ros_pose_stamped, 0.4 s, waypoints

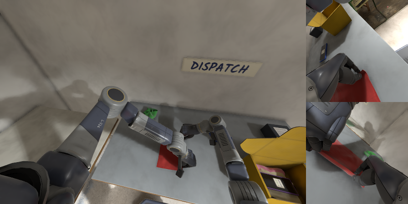R 514 -109 26, 0 21 -98, -1 98 21, 0, tips 15 39 125, 16 52 126, 7 45 62, -10 43 56, -22 42 51. L 352 -107 25, 1 21 -98, -6 98 21, 0, tips 15 -38 125, 16 -53 126, 7 -45 63, -10 -43 56, -22 -42 51. Base. Head 10 42. Camera 117 13 685, 73 13 -67, 17 -98 0
right_pose: {position: {x: 0.5142, y: -0.1089, z: 0.0263}, orientation: {x: 0.006, y: -0.995, z: -0.103, w: 0.000}}
right_gripper: {position: 0.0000}
right_thumb: {thumb_x: 0.0152, thumb_y: 0.0388, thumb_z: 0.1252}
right_index: {index_x: 0.0164, index_y: 0.0524, index_z: 0.1259}
right_middle: {middle_x: 0.0066, middle_y: 0.0450, middle_z: 0.0624}
right_ring: {ring_x: -0.0100, ring_y: 0.0432, ring_z: 0.0558}
right_little: {little_x: -0.0218, little_y: 0.0422, little_z: 0.0508}
left_pose: {position: {x: 0.3516, y: -0.1071, z: 0.0252}, orientation: {x: -0.030, y: 0.994, z: 0.106, w: 0.006}}
left_gripper: {position: 0.0000}
left_thumb: {thumb_x: 0.0152, thumb_y: -0.0379, thumb_z: 0.1251}
left_index: {index_x: 0.0164, index_y: -0.0526, index_z: 0.1259}
left_middle: {middle_x: 0.0067, middle_y: -0.0448, middle_z: 0.0627}
left_ring: {ring_x: -0.0105, ring_y: -0.0427, ring_z: 0.0560}
left_little: {little_x: -0.0221, little_y: -0.0418, little_z: 0.0510}
base: {forward: 0.0000, left: 0.0000, turn_left: 0.000}
head: {pan: 0.175, tilt: 0.735}

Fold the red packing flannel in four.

right_pose: {position: {x: 0.5142, y: -0.1119, z: 0.0246}, orientation: {x: 0.007, y: -0.995, z: -0.095, w: -0.002}}
right_thumb: {thumb_x: 0.0162, thumb_y: 0.0527, thumb_z: 0.1205}
right_index: {index_x: 0.0183, index_y: 0.0409, index_z: 0.1210}
right_middle: {middle_x: 0.0066, middle_y: 0.0450, middle_z: 0.0628}
right_ring: {ring_x: -0.0104, ring_y: 0.0428, ring_z: 0.0558}
right_little: {little_x: -0.0213, little_y: 0.0418, little_z: 0.0510}
left_pose: {position: {x: 0.3520, y: -0.1098, z: 0.0235}, orientation: {x: -0.030, y: 0.995, z: 0.099, w: 0.003}}
left_gripper: {position: 0.0001}
left_thumb: {thumb_x: 0.0161, thumb_y: -0.0506, thumb_z: 0.1203}
left_index: {index_x: 0.0184, index_y: -0.0395, index_z: 0.1211}
left_middle: {middle_x: 0.0067, middle_y: -0.0448, middle_z: 0.0626}
left_ring: {ring_x: -0.0106, ring_y: -0.0423, ring_z: 0.0559}
left_little: {little_x: -0.0216, little_y: -0.0419, little_z: 0.0510}
base: {forward: 0.0004, left: 0.0006, turn_left: 0.000}
